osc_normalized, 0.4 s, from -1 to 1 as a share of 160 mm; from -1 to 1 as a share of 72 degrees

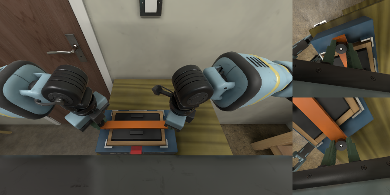R 341 -98 126, 0 0 -100, 90 -44 0, 24. L 341 173 125, 0 0 -100, 84 -55 0, 24. Base. Head 0 54. Camera 181 0 515, 58 0 -81, 0 -100 0

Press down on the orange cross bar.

[0.000, 0.000, 0.000, 0.000, 0.000, -0.159, 0.99, -0.001, 0.002, -0.002, 0.001, 0.001, -0.159, 1.00, 0.000, 0.000, 0.000, 0.000, 0.000]
